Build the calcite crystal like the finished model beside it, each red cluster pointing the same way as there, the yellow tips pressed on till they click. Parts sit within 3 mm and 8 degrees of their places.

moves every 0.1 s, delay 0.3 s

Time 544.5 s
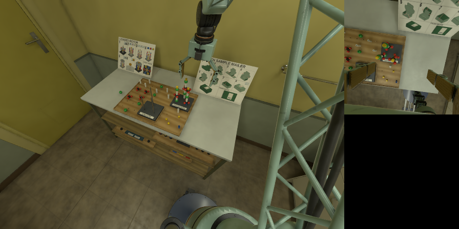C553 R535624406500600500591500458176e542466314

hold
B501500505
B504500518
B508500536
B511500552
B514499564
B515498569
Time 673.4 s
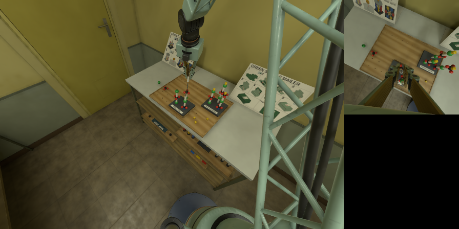C553 R526625423511597522590500456013e533467314

R499505501
R499510501
R500514501
R501516500
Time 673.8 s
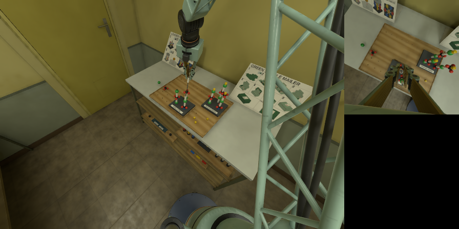C553 R526625423511597521589500455013e533468315

R500524500
R500533500
R500535500
R500529500
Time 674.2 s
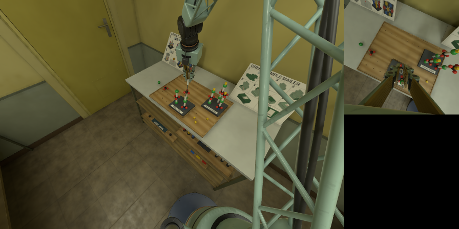C553 R526631423511597521589500455013e532470318

R500518500
R500511500501500500513
hold
R499501500500500500500
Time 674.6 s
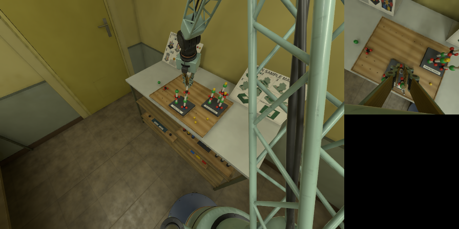C553 R526644423511597521590500455013e531476325

R500500500
hold
hold
hold
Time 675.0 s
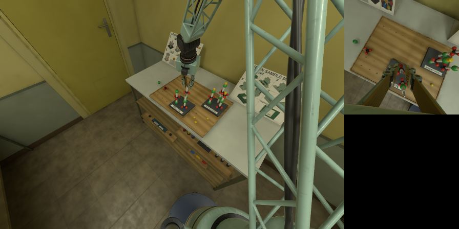C553 R526646423511597522589500455026e531477326

R500490500
R500478500
R500462500
R498455501500500500533
R489457511499499500500
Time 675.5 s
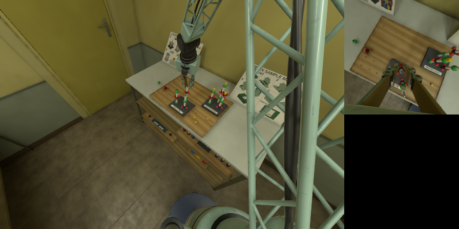C553 R526645423511597522589500455026e531476325

R479465521499498500500
R469481532499496500500
R464493537499495500500
R461504540499493500500
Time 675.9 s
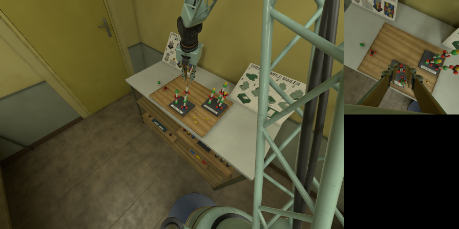C553 R524628425511597522590500456036e532470318

R461511540499493501500
R462515538500493501500
R463520538501493501500
R465529536501492501500
